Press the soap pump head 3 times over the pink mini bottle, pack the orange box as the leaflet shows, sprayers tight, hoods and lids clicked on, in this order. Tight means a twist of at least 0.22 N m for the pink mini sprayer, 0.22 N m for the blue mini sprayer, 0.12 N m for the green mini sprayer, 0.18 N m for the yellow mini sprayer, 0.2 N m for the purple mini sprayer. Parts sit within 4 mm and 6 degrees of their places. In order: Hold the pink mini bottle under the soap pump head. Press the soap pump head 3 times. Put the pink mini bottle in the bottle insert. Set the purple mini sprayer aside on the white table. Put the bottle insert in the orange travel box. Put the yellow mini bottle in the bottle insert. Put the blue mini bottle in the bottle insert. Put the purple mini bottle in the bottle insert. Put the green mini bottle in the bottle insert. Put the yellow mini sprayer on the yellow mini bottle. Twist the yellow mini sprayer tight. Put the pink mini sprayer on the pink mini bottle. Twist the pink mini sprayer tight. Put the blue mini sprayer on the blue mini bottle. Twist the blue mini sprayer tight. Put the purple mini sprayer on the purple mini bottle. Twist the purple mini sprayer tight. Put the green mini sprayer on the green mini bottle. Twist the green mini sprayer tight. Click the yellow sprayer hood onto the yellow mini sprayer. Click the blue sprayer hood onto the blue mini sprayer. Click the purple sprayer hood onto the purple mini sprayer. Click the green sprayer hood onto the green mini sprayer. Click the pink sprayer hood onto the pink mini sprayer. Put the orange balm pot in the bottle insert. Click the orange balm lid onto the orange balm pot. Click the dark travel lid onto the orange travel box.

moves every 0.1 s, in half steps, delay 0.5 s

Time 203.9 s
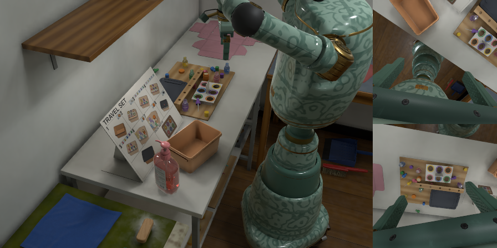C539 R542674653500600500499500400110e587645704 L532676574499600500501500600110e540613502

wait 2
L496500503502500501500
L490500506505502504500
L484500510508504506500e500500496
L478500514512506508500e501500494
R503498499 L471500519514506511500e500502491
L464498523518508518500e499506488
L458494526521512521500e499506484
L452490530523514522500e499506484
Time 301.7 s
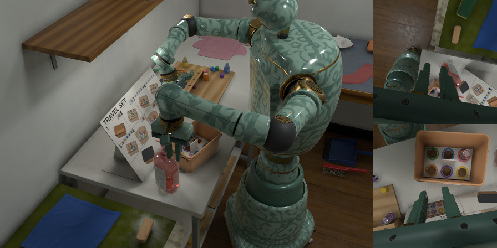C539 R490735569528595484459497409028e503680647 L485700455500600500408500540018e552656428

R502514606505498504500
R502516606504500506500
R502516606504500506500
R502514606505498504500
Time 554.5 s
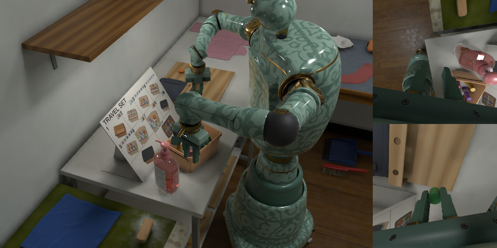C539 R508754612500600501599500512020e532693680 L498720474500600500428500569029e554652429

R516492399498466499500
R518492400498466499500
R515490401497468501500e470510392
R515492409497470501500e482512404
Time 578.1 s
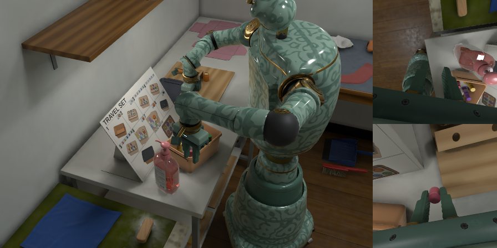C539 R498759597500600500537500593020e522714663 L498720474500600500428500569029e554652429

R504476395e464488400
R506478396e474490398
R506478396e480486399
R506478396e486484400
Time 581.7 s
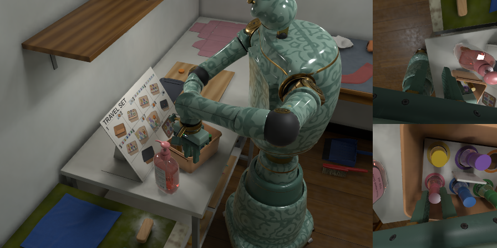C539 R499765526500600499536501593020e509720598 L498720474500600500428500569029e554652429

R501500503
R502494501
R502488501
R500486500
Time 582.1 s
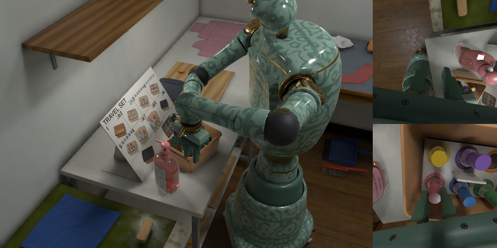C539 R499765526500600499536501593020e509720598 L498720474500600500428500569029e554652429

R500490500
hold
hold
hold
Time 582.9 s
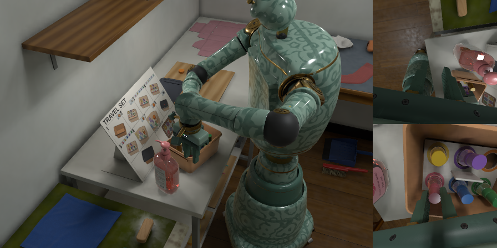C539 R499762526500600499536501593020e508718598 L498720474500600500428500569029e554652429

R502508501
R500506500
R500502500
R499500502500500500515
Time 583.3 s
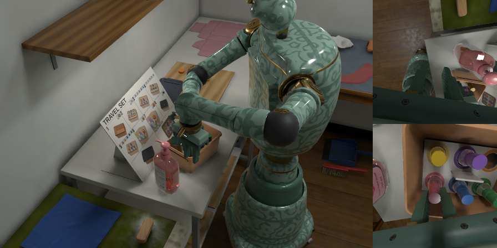C539 R499763526500600499536501593020e508719598 L498720474500600500428500569029e554652429

R499500502500500500509
hold
hold
R503498499
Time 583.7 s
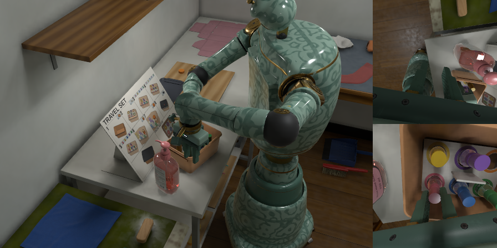C539 R499764526500600499536501593020e508719598 L498720474500600500428500569029e554652429

R502490501
R500476500
R500458500
R503442504500500500503
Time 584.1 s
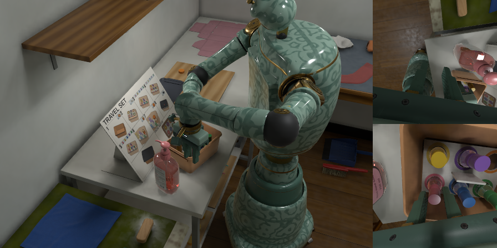C539 R499765526500600499536501593029e508719598 L498720474500600500428500569029e554652429

R501436516e477460511
R500442531e476464526
R500462555e478474549
R498482577e485488573
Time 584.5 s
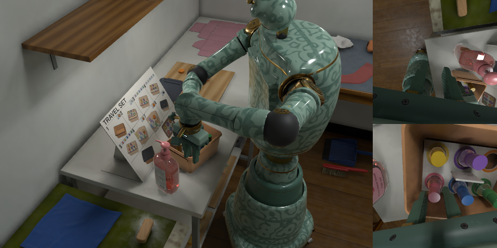C539 R499761526500600499536501593029e506716598 L498720474500600500428500569029e554652429

R498498595e494500590
R499506606503502499503e505506600
R498510608
R498512608
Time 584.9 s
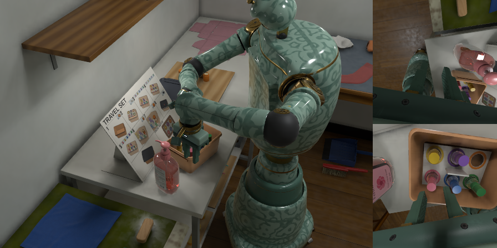C539 R499748531500600498536502593032e501709605 L498721474500600500428500569029e554652429

R498512608
R500512609e539510603
R500512609
R498512608
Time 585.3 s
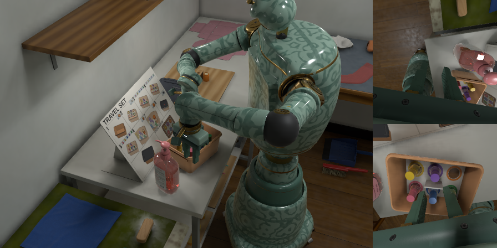C539 R499748549499600499537501593034e501709620 L498720474500600500428500569029e554652429

R498510608502500501503
R498512608
R499512606e573488582
R502510606e576482577
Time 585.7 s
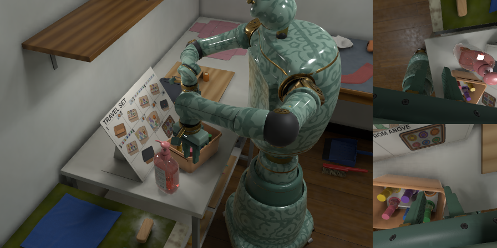C539 R498750572500600499537501593035e508711643 L498721474500600500428500569029e554652429

R508510606
R514510605
R521510604
R527512600502500501503
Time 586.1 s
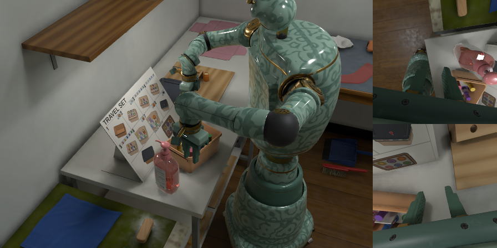C539 R498753598500600499537501593038e525709668 L498720474500600500428500569029e554652429

R531512600
R531510600
R531510600
R531510600500502500500
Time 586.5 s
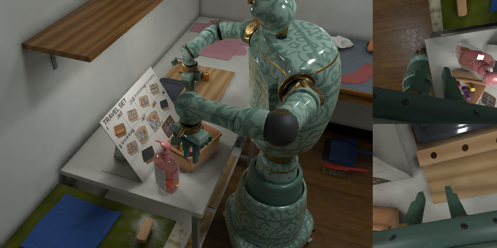C539 R500755621500600499537501593038e543699684 L498720474500600500428500569029e554652429

R531510600
R531510600500500500503
R533512601500500500500
R532510598
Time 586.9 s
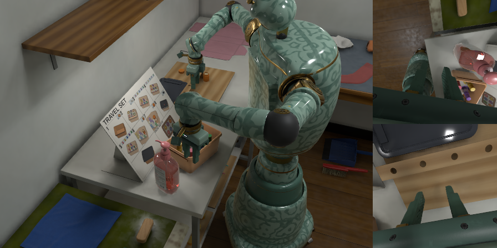C539 R507758644500600500537500593041e558675691 L498720474500600500428500569029e554652429

R528508589
R523508576
R518506555
R510504534
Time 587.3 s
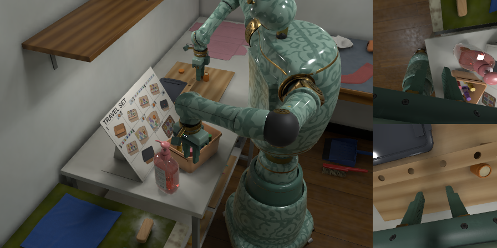C539 R513760663500600500537500593044e564661691 L498720474500600500428500569029e554652429

R506502516
hold
hold
hold
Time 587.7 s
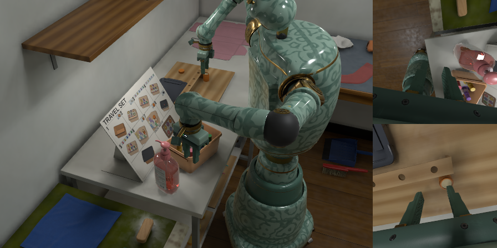C539 R520763682500600500538500593044e569654689 L498720474500600500428500569029e554652429

hold
hold
R501498498
hold
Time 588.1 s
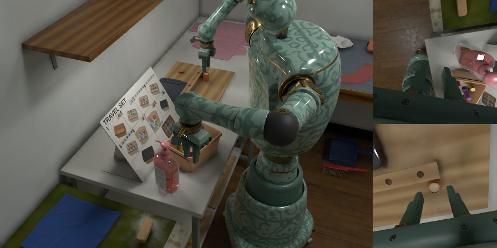C539 R522763687500600500537500593044e570654689 L498720474500600500428500569029e554652429

R501500498
R501500498500502500500
R500500500
R500500500500500500503
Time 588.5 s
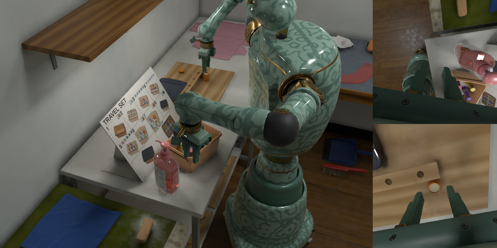C539 R522763687500600500537500593044e570654689 L498720474500600500428500569029e554652429

R503504499
R504510497
R504520497
R504528497
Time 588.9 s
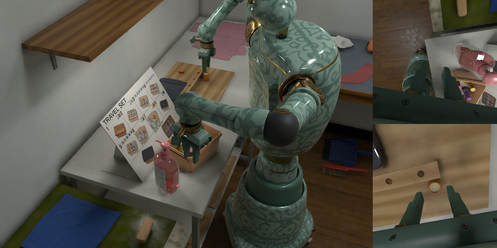C539 R522763687500600500538500592044e569653689 L498720474500600500428500569029e554652429

R503532499
R502534501
R502528501
R501522498
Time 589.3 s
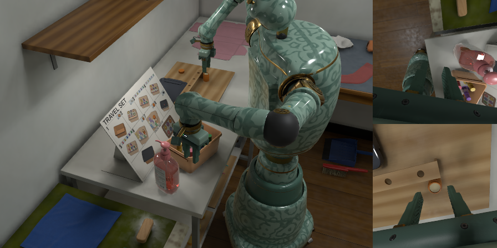C539 R522764686500600500538500593047e569654689 L498720474500600500428500569029e554652429

R500514500
hold
R502502501
R502500501500500500460
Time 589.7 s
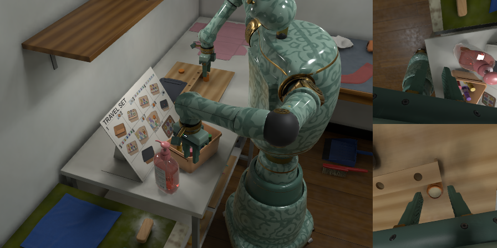C539 R522771686500600500538500593047e567659690 L498720474500600500428500569029e554652429

R500500500500500500460
R500498500500500500460
hold
hold
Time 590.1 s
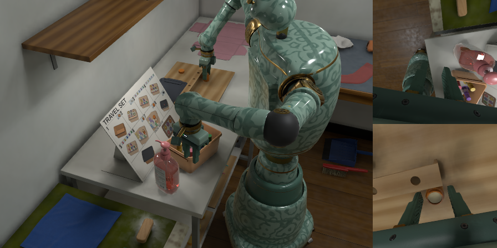C539 R522775686500600500538500593047e566662691 L498720474500600500428500569029e554652429

hold
R500488500
R500476500
R501456498
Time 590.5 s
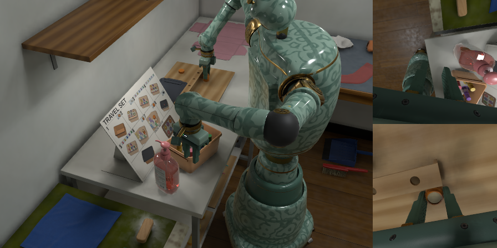C539 R522775686500600500538500593030e566662691 L498720474500600500428500569029e554652429

R501438498e527460491
R500426496500498500500
R495422491500496500500
R484432474500494500500
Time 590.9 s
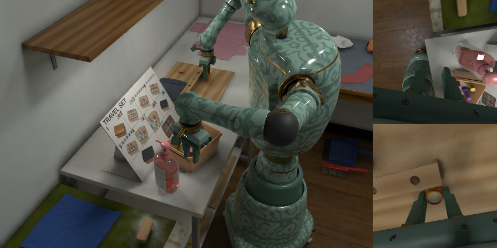C539 R522774686500600500538500593030e566661691 L498720474500600500428500569029e554652429

R472448457498492499500
R459470438498492499500
R449486422500492500500
R442494414500492500500
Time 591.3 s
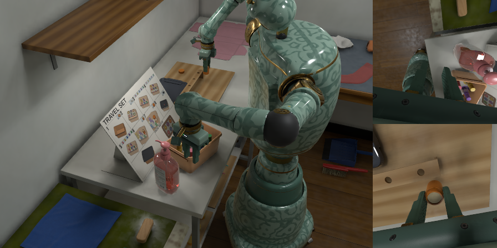C539 R522762686500600500537500593030e571652689 L498720474500600500428500569029e554652429

R440496409500492500500
R440498409500492500500
R443498408500492500500
R451496409499494502500e451678496
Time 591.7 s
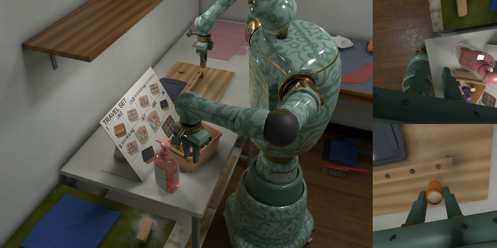C539 R515750675500600500532500595030e569650688 L498720474500600500428500569029e554652429

R464496409499494502500e448670475
R479496401499492502500
R495498395500492500500
R507496394502492501500
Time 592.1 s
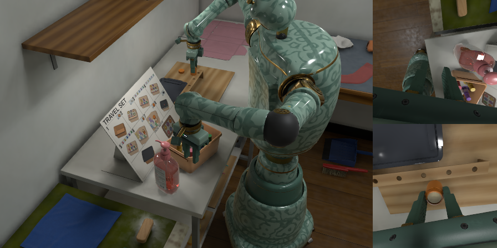C539 R503749658501600501527499596030e560663690 L498720474500600500428500569029e554652429

R517496392500492500500
R521498392498492499500
R521498392498492499500
R519498393500492500500
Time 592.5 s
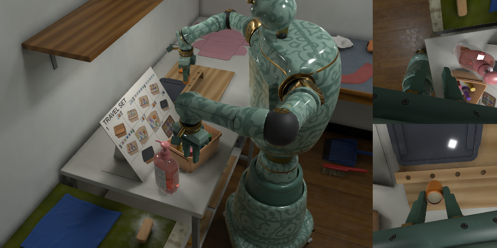C539 R495749637500600500522500598030e548697686 L498720474500600500428500569029e554652430

R519498393498492499500e430522419
R521496392498492499500e436518413
R521496392498494499500e438510408
R519496393497494501500e444506404
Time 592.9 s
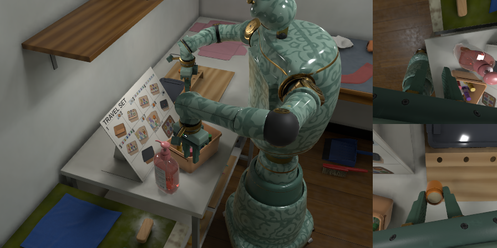C539 R498748610500600500515500599030e529709671 L498720474500600500428500569029e554652429

R519498393498492499500e452504401
R518498404498492499500e465502407
R515496418497494501500e477502420
R512498444497496501500e488504443
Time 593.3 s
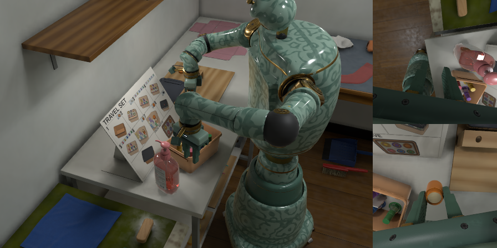C539 R502747587500600501509499600030e513712652 L498720474500600500428500569029e554652430

R506498465
R503500484
hold
hold
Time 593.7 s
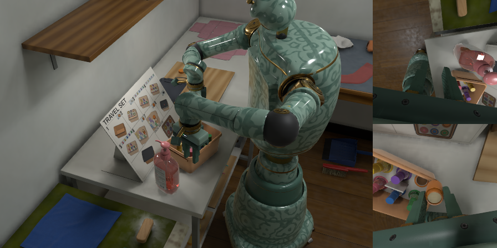C539 R505747565500600501504499600030e505713632 L498721474500600500428500569029e554652429

hold
hold
R500506500
R502516501
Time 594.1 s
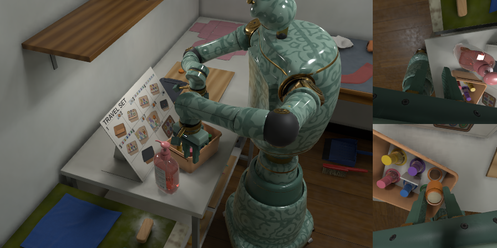C539 R506747558500600500502500600030e504713628 L498721474500600500428500569029e554652429

R502532501
R501548503502500501500
R500560500e536556500
R500564500e546564498
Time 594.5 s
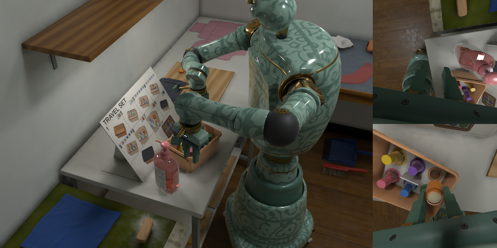C539 R506747558500600500502500600030e504713628 L498720474500600500428500569029e554652429

R502562501
R502554501
R500544500
R500536500
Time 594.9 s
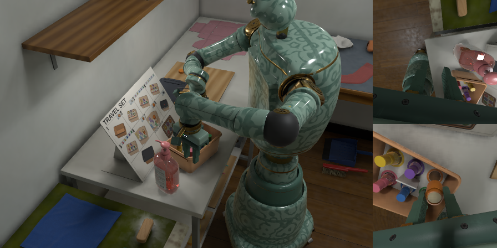C539 R506756558500600501502499600030e509722628 L498720474500600500428500569029e554652429

R502528501
R502524501
R500518500
R500510500
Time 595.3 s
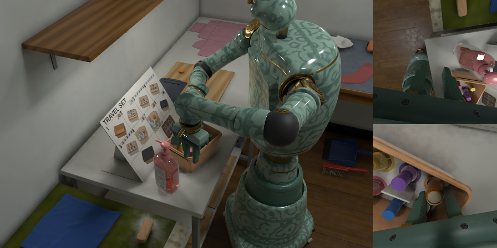C539 R506767558500600501502499600030e516731628 L498720474500600500428500569029e554652429

R500504500
hold
hold
hold
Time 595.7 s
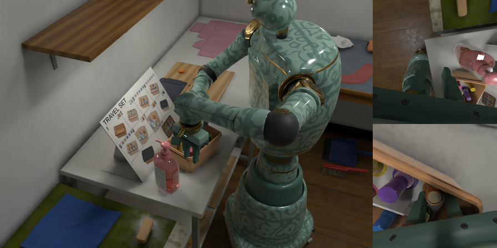C539 R506774558500600501502499600030e521735627 L498720474500600500428500569029e554652429

hold
hold
R501498503
hold
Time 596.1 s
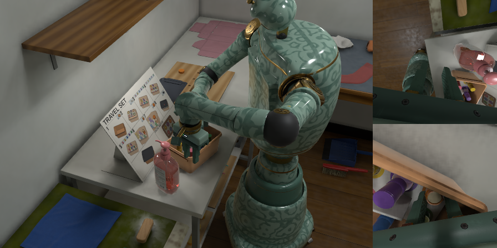C539 R506776558500600501502499600030e522736627 L498720474500600500428500569029e554652429

hold
hold
R500500500500500500514
R500500500500500500507
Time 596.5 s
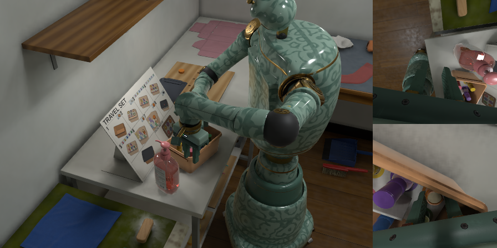C539 R506776558500600501502499600030e522736627 L498720474500600500428500569029e554652429

hold
hold
R503494499
R503484499
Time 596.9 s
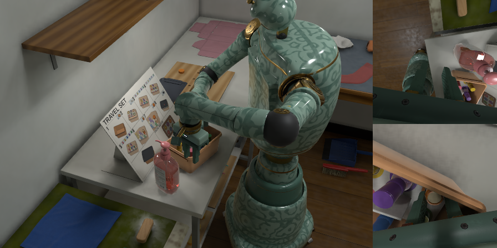C539 R506776558500600501502499600030e522736628 L498720474500600500428500569029e554652429

R500468500e484484501
R499450502e470470501
R502432501e454452502
R502420501e444436501
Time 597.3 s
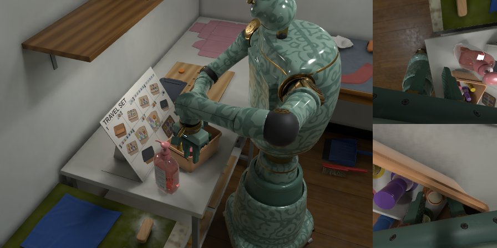C539 R506776558500600501502499600037e522736628 L498720474500600500428500569029e554652429

R501416503501502498500e444428501
R501418507501504498500e451426505
R498432521501506498500
R496452540501506498500
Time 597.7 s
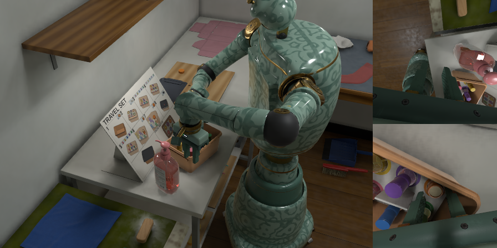C539 R506767558499600500502500600037e515729628 L498720474500600500428500569029e554652429

R492476563500506500500
R489496582500506500500
R489510595501506498503e543512590
R489516599501506498500
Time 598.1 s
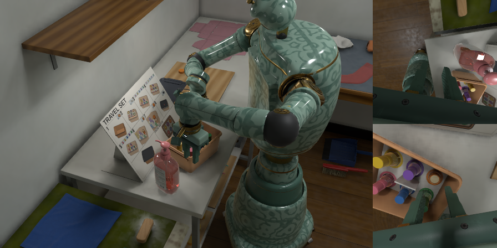C539 R506750559499600500504500600037e505714630 L498720474500600500428500569029e554652429

R489518601500506500500
R489518601502508501500
R489518601502508501500e572500580
R489516601502506501500e576498573
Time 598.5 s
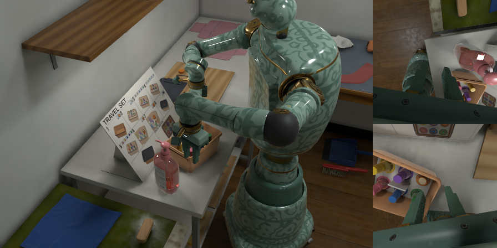C539 R505746572499600500508500600037e507711641 L498721474500600500428500569029e554652429

R489516601502506501500
R487516600502506501500
R487516600500506500500
R487516600500506500500
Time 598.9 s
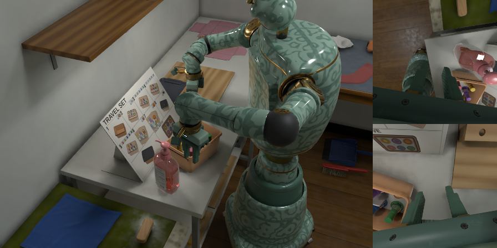C539 R502750596500600500514500599040e525713666 L498720474500600500428500569029e554652429

R487516600502506501500e559456542
R487516600502506501500
R488516599500506500500
R488516599500506500500
